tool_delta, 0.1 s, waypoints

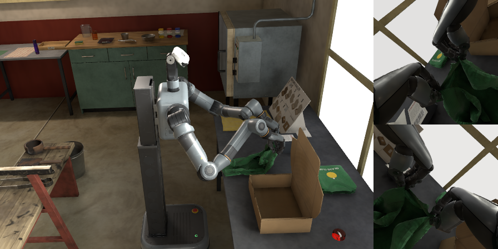R 449 1062 1594, 12 99 0, 97 -12 22, 0, tips 16 34 123, 24 49 124, 6 48 125, -13 48 121. L 451 1061 1712, 13 99 0, -88 11 47, 0, tips 16 -37 123, 24 -50 124, 6 -48 125, -13 -48 121. Base. Camera 1210, -2 48 87, 100 4 0

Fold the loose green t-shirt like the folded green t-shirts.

R500500500500500500501t505535484i498481491m500489494r500500500 L500500500500500500501t506468485i499518491m500511494r500500500 B488500500
